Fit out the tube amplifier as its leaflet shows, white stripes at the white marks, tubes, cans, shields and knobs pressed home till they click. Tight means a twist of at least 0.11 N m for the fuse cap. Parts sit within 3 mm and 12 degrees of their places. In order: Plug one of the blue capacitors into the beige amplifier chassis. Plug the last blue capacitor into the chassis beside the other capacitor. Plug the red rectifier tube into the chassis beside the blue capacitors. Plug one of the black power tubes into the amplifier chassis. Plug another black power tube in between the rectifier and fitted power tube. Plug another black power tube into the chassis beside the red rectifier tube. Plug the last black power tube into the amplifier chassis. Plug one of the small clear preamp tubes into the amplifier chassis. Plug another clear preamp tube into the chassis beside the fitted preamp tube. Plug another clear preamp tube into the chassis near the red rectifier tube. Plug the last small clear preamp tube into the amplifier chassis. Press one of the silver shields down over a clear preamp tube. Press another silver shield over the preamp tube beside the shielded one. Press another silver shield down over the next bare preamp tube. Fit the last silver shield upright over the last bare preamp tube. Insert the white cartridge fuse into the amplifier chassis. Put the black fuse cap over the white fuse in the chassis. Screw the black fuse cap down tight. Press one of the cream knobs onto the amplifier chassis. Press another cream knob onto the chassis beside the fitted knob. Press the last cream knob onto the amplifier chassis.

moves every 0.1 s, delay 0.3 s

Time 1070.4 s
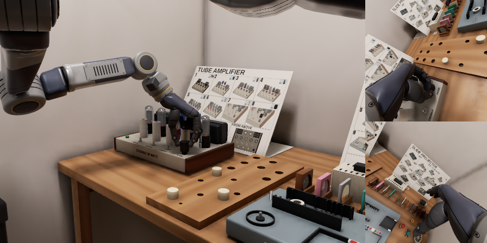C512 R605499375500600500569500572096t515488623i521606624m504606625r487607622l472604602e585495294 L506561481499600500401499511019t516471625i524437626m506437625r490460566l479461559e416518450

L500499499500553500500l501499498
L500498499500548500500r500500497l501499498
L500498499500528500500i498508498r499500497l500500498
hold
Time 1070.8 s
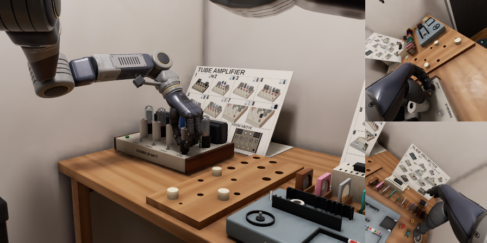C512 R605499375500600500569500573096t515488623i521606624m504606625r487607622l472604602e585495294 L506561481500600500439500579017t516469624i524438625m505438625r491460562l479461556e434509461

L499498499501501500500t499483495m501507498r500499497l500500498
hold
Lt499490498i499505499m500504499r500500499
L499498499500499500500t500497499i500501499m499502499r500501501l500500501
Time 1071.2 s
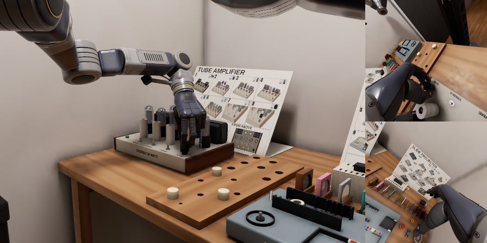C512 R605499375500600500569500573096t515488623i521606624m504606625r487607622l472604602e585495293 L506561481500600499470501595017t516470624i524438625m505438625r490460559l479460554e442506462

L499499499500493500500t500501500i500499500m499500500
L499499499501475500500t501502500i500498500m500498500e476509495
L499499499501458501500t501503499i500496500m500496499
L498499499500449500500e454520482
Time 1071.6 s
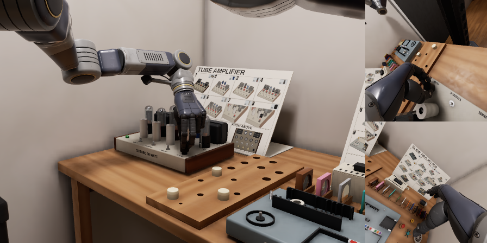C512 R605499375500600500569500572096t515488623i521606624m504606625r487607622l472604602e585495293 L506561481500600499469501595019t516471625i524437625m505437625r490460558l479460553e440507462

L499500499500447499500
L499500499500447499500m500499500r499500501l500501501
L500500499500448500500t499500501i500499500r500500502l500500502e469518476
L500499499500451500500m501499501l500500502
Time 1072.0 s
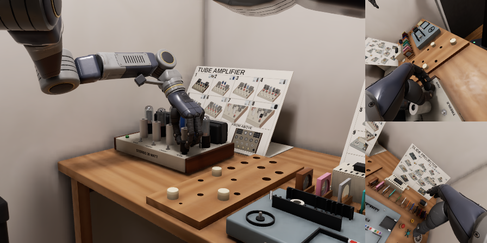C512 R605499375500600500569500572096t515488623i521606624m504606625r487607622l472604602e585495293 L506561481500600500418500557025t516474624i524433625m505434624r490460559l479460554e421515454

L500499499500455500500i500502500m501501501r500500506l501500505
L500499499500470499500t499495500i500505500m501504501
L499499499500491499500t499494500m500505500
L499500500500515500500t500494500i500505500m500505500
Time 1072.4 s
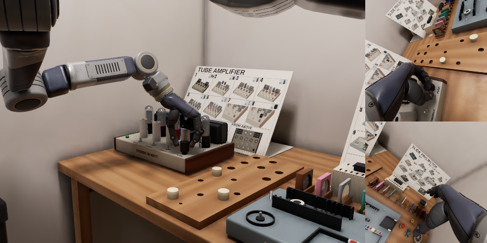C512 R605499375500600500569500572096t515488623i521606624m504606625r487607622l472604602e585495294 L506561481499600500401500484027t516474625i524432625m506433625r490460561l478460556e411522445

L499500500500535501500t500500499i500505500m500501499
L499500500500546500500i500505500
L499500500500551500500t499493498i499502499m500503499
L499499500500553500500t500486497i498504498m500506498r500499498l500500498e535478527
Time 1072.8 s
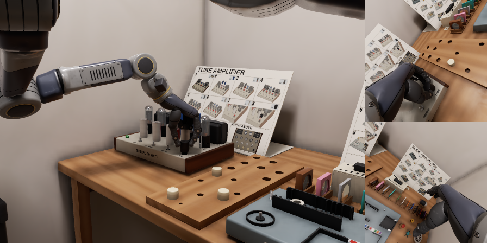C512 R605499375500600500569500572096t515488623i521606624m504606625r487607622l472604602e585495294 L506561480500600500401500484020t516472625i524437626m506437626r490460566l479461560e412520447

L499499500499554500500t501480495i498507497m499509497r500500497
L499499499499553500500t500481495i498509497l501500497
L500499499500553499500t500483495r500500497e552476519
L500498499500540499500r500500497l501499498
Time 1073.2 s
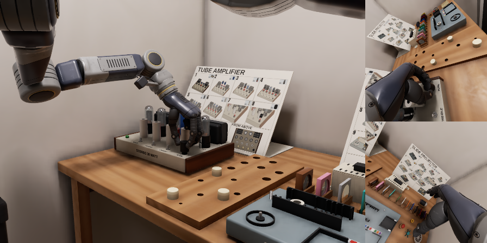C512 R605499375500600500569500572096t515488623i521606624m504606625r487607622l472604602e585495294 L506561481499600500418499557018t516470624i524437626m506437625r490460565l479461559e426512457

L500498499499518500500t499483495l500500498
Lr500500497l500500498
hold
Lt499484495i499509497l500500498
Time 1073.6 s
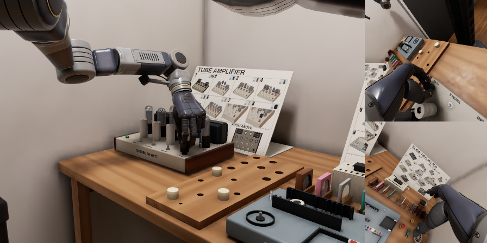C512 R605499375500600500569500573096t515488623i521606624m504606625r487607622l472604602e585495294 L506561481501600500469500595017t517469624i523437625m506437625r490460561l479460556e441505462

Lt499492498i500504499m500504499l500500499
L500498499501498500500t501500500i500499500m500499500r500500501l500500501
L500499499501485500500t500502500i500498500m500498500
L500499499500465500500t500503500i499497500m500497500e467514492
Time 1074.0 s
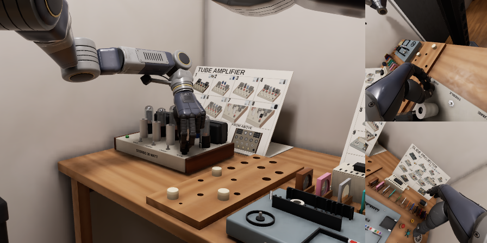C512 R605499375500600500569500572096t515488623i521606624m504606625r487607622l472604602e585495293 L506561481500600499470501595017t516470625i524438625m506437625r490460559l479460554e441505463

L499499499500452500500t500503500i499496500m500496500
L498500499500448500500m500497500e454521480
L498500499500448499500i500498500
L499499499500448499500t499501500r500500502l500500502
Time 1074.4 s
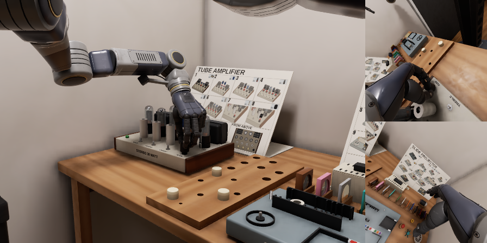C512 R605499375500600500569500572096t515488623i521606624m504606625r487607622l472604602e585495293 L506561481500600500438500579024t516473625i523434626m506435626r490460560l478460555e428510459

L500499498500449500500
L500500498500450500500l500500503e487524474
L500500499500461499500t499493500i501506500m501505500r500500505l501501503
L500499500500482499500
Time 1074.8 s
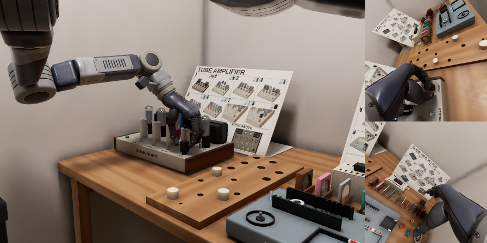C512 R605499375500600500569500572096t515488623i521606624m504606625r487607622l472604602e585495294 L506561481500600500401500511027t516474625i523432626m506432625r490460561l478460556e412519448

L499500499500506500500i500506500m501505500
L499500499500529501500t500499499i500506500m500506500l500500501
L499500500500544501500t500495498i500502499m500502499
L499500500500550500500t500489497i499505498m499505498r500499498l500499499
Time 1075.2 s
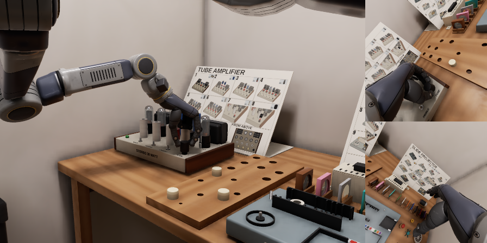C512 R605499375500600500569500572096t515488623i521606624m504606625r487607622l472604602e585495294 L506561480500600500405501469021t515472625i524437626m506436626r491460566l479461559e411524443

L499500500499552500500t500481495i498507497m499506496r500500497l501500497
L499500500499553500500t500479494i498509497m499508496
L500499500500553499500t500481494r500500497l501500497e546475526
L500499499500553499500m500508497r500500497
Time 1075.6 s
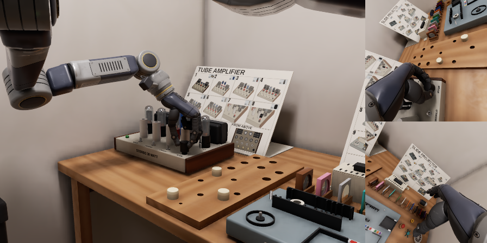C512 R605499375500600500569500572096t515488623i521606624m504606625r487607622l472604602e585495294 L506561480499600500406499534019t516471625i524438626m506437626r490460565l479461559e420516453

L500499499500545500500t499482494l500500498
L500498499499525501500t497482494i499511496r499500497l500500498
hold
L499498498500501500500t494482495m500505498r500500497l500499498
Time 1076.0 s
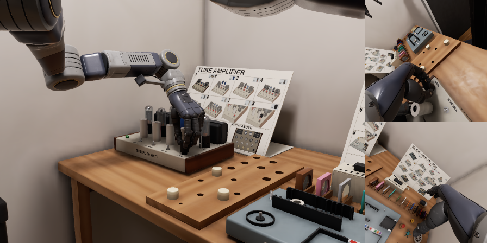C512 R605499375500600500569500572096t515488623i521606624m504606625r487607622l472604602e585495294 L506561481501600500458500591017t519470625i524437626m506438625r491460562l479461556e439507462

hold
hold
L499499498500499500500t496489497i498506499m500504499
L499499498500495500500t500498500i500501500m500501500r500500501
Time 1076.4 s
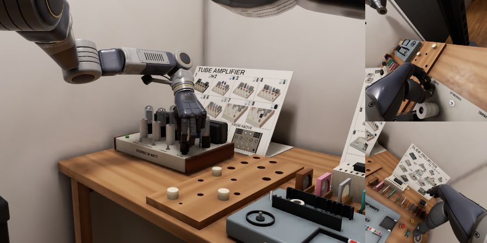C512 R605499375500600500569500572096t515488623i521606624m504606625r487607622l472604602e585495293 L506561481500600500470500595017t519470625i525437625m505439625r490460559l479460553e442506462

L499499499500479500500t501501500i500499500m500499500l500500501e480507496
L499500499500462500500t501502499i500498499m500498499
L499500499500453500500t500503499i500496499m500497499e457520483
L499499499500450500500t500503499i500496500m500497499
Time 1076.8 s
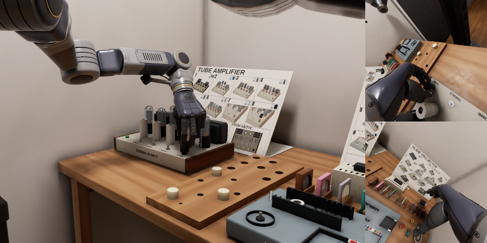C512 R605499375500600500569500572096t515488623i521606624m504606625r487607622l472604602e585495293 L506561481500600500463500593019t519471625i525437626m505438626r491460559l479460553e437507461

L499499499500450500500t500503500m500497500
L499499499500454499500t496494500i499503501m501503501r499499507l500501506e469516478
L500499499500473499500t496494500i499505500
L500499499500495500500t497494500i499506500
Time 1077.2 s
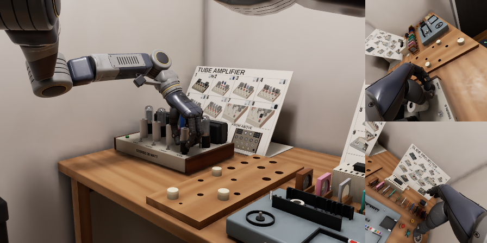C512 R605499375500600500569500572096t515488623i521606624m504606625r487607622l472604602e585495293 L506561481499600500411500545026t519474624i525433625m505435625r491460559l479460554e419517452

L500500500500520500500t499499500i500506500m500500499
L499501500500539500500i500503500m500500499
L499500500500548500500t499492498i499503499m500505499r500500499
L499499500500550500500t500485496i498506498m500508498r500500497l501500497e542477524
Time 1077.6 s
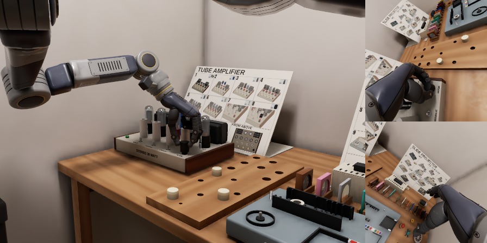C512 R605499375500600500569500572096t515488623i521606624m504606625r487607622l472604602e585495294 L506561480500600500402500519020t516472625i524437626m506436626r490460566l478461559e416517451

L499499499500550500500t501481494i498509497m500509497
L499499498500546500500t498485495i499508497m500507497r500500497
L499498498500529500500t495484495i499509497m500507497r500500497l501499497
hold
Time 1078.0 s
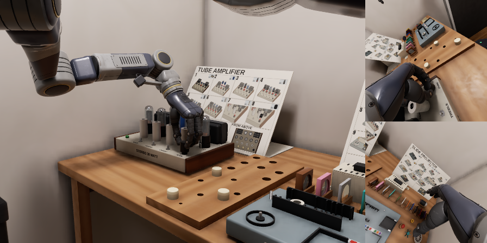C512 R605500375500600500569500572096t515488623i521606624m504606625r487607622l472604602e585495294 L506561481500600500439500579018t518470625i524437626m506438626r490460564l479461558e434509461

L498498499500502500500t492483495r500500497
Lt491483495i499509497r500499497l500500498
hold
Lt494488496i499507498m500504498r500500498
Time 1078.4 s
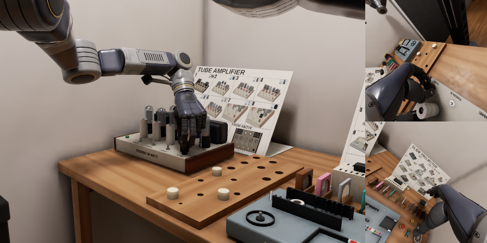C512 R605499375500600500569500573096t515488623i521606624m504606625r487607622l472604602e585495293 L506561481500600500470500595016t521470625i524437626m506440625r490460561l479460555e442506462

Lt498496499i500502500m500502500r500500501l500500501
Lt501501500i500499500m500499500
Lt500502500i500498500m500498500r500500502
Lt500503500i500497500m500497500
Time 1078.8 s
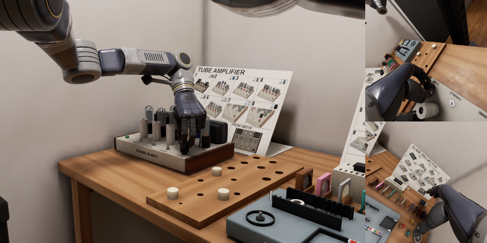C512 R605499375500600500569500572096t515488623i521606624m504606625r487607622l472604602e585495293 L506561481500600499470501595018t521471625i524436626m506439626r490459560l478460554e442506462

L499499499t500504500i500496500m500496500
Lt497506500i500495500m500492500r500500502l500500502
Lt496504500m501494500r500501503l501501504
Lt495502500
Lr500500502
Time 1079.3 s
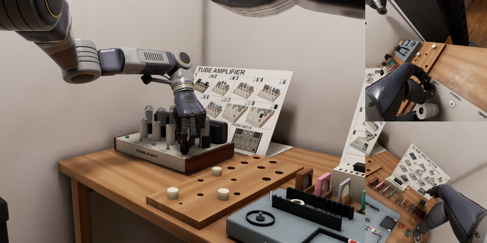C512 R605499375500600500569500572096t515488623i521606624m504606625r487607622l472604602e585495293 L506561481500600499470500596027t521475625i524432626m506433626r490459561l478460555e442506462

L499498499r500500502l500500502
L499493499t499499500r500500502
L499488499r500500502e499492503
L501488496500497500500
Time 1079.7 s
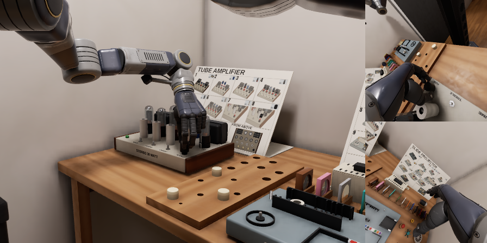C512 R605499375500600500569500572096t515488623i521606624m504606625r487607622l472604602e585495294 L506561480500600499470500596032t516477625i524430626m507430626r490460564l479461559e442506462

L502492492500495500500t499502500i500498500m500498500
L504496487500491500500
L505498483500487500500
L506499481500485500500
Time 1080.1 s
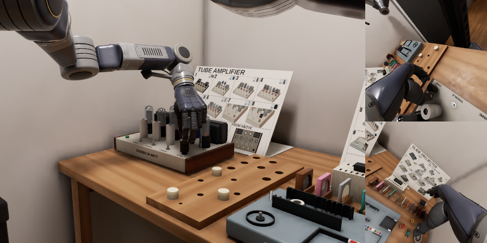C512 R605499375500600500569500572096t515488623i521606624m504606625r487607622l472604602e585495294 L507557479500600500467500594032t516476625i524430626m507429626r490460566l479461560e439504463

L506499481500483499500
L505499482500482499500
L505499483500482500500e484509492
L505500484500483500500e486507493
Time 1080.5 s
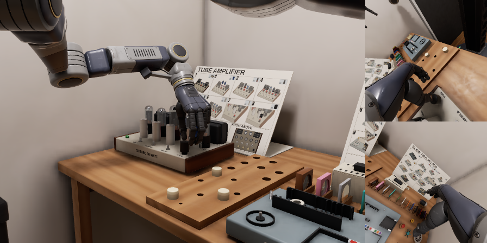C512 R605499375500600500569500572096t515488623i521606624m504606625r487607622l472604602e585495294 L510556471500600500446500584035t515478625i524428626m507428626r490460566l479461560e432510460

L505500484500483500500
L505500484500482499500
L505499485500482499500
L504499485500483500500
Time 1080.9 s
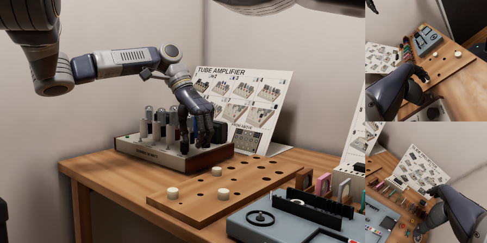C512 R605499375500600500569500572096t515488623i521606624m504606625r487607622l472604602e585495294 L512556464500600500425500567035t515478625i524428626m507428626r490460566l479461560e425514456

L504499485500483500500e491506493
L505500486500482500500e492505494
L505500486500482500500
L504500486500483500500
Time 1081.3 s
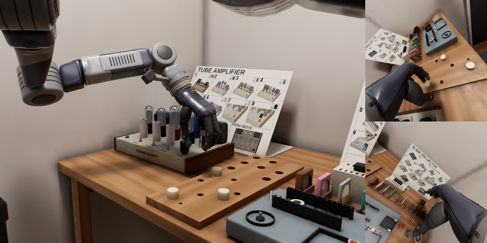C512 R605499375500600500569500572096t515488623i521606624m504606625r487607622l472604602e585495294 L515556458500600500410500544036t515478625i524428626m507428626r490460566l479461560e420518452

L504499486500483500500
L504499485500482500500
L504499485500482500500
L505500486500483499500
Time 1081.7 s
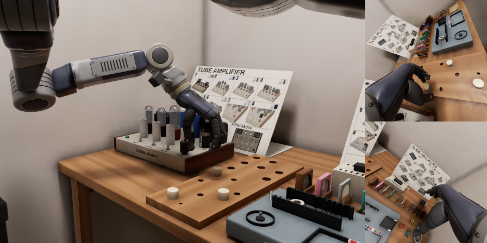C512 R605499375500600500569500572096t515488623i521606624m504606625r487607622l472604602e585495294 L517556452500600500402500518036t515478625i524428626m507428626r490460566l479461560e417521449

L505500486500483500500
L504500485500482500500e509509495
L505500485500482500500
L505499484500483500500
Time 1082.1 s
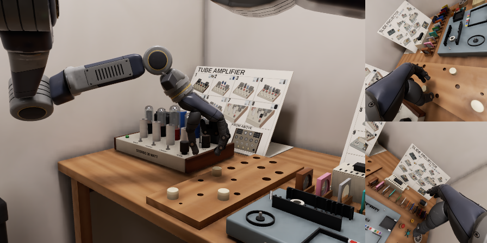C512 R605499375500600500569500572096t515488623i521606624m504606625r487607622l472604602e585495294 L519556445500600500400500491036t515478625i524428626m507428626r490460566l479461560e419526445

L505499484500483500500
L505500484500482500500
L505501484500482500500
L506502483500483500500
